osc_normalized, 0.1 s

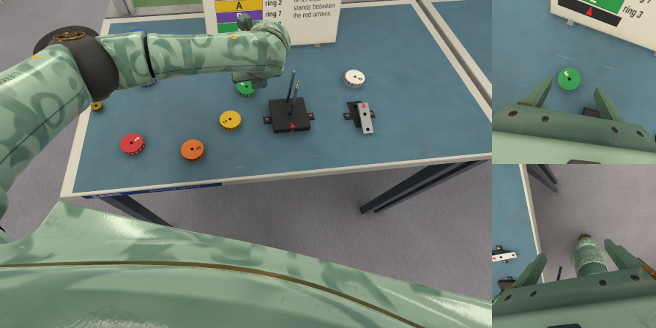R 340 -423 187, 0 0 -100, -84 -54 0, 110. L 594 101 81, 52 21 -83, 39 -92 1, 80. Base. Head 12 64. Camera 123 13 542, 42 9 -90, 22 -98 0

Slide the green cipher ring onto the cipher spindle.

[0.000, 0.000, 0.000, 0.000, 0.000, 0.000, -1.00, 0.010, 0.010, -0.027, 0.000, 0.000, 0.021, -0.45, 0.000, 0.000, 0.000, 0.000, 0.000]
